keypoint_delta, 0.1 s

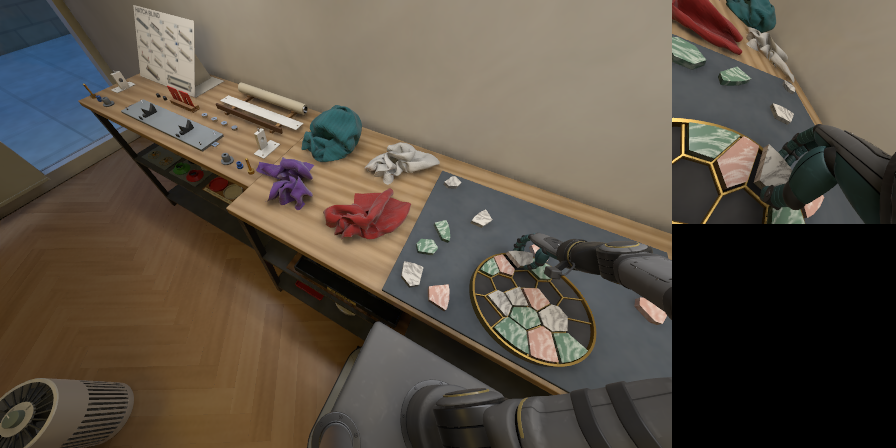R 490 579 295, 0 100 0, -1 0 100, 37, tips 12 14 105, 17 64 105, 3 64 105. Base. Camera 635, 0 82 57, 100 0 0

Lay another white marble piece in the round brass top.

R501504493497502528497498498t501511499i500492499m500496499 B500500500
